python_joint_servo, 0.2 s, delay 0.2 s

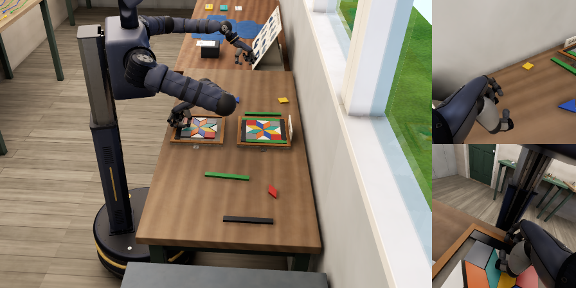R joints 69 21 -106 112 106 -82 -70, 215 -78 19, -12 -33 -94, -97 25 4, 11, tips 18 29 106, 18 65 108, 6 45 63, -10 43 56, -22 42 51. L joints 57 58 -59 83 89 -49 6, 621 301 113, -5 -33 -94, -97 26 -4, 19, tips 17 -23 106, 17 -70 108, 6 -44 74, -10 -40 66, -22 -39 59. Torso joints 732. Base. Camera 44 -1705 1095, 17 80 -58, 98 -20 0
right.servo_j([1.207, 0.368, -1.847, 1.959, 1.856, -1.439, -1.226])
right.gripper.move(0.011)
right.move_thumb(0.018, 0.029, 0.106)
right.move_index(0.018, 0.065, 0.108)
right.move_middle(0.006, 0.045, 0.063)
right.move_ring(-0.010, 0.043, 0.056)
right.move_little(-0.022, 0.042, 0.051)
left.servo_j([0.993, 1.008, -1.025, 1.443, 1.549, -0.861, 0.099])
left.gripper.move(0.019)
left.move_thumb(0.017, -0.023, 0.106)
left.move_index(0.017, -0.070, 0.108)
left.move_middle(0.006, -0.044, 0.074)
left.move_ring(-0.010, -0.040, 0.066)
left.move_little(-0.022, -0.039, 0.059)
torso.move(0.732)
base.move(0.000, 0.000, 0.000)

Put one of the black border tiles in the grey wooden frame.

right.servo_j([1.216, 0.371, -1.837, 1.971, 1.868, -1.445, -1.217])
right.gripper.move(0.017)
right.move_thumb(0.017, 0.025, 0.107)
right.move_index(0.017, 0.067, 0.108)
right.move_middle(0.006, 0.044, 0.063)
right.move_ring(-0.011, 0.042, 0.056)
left.gripper.move(0.020)
left.move_thumb(0.017, -0.023, 0.107)
left.move_little(-0.021, -0.039, 0.059)
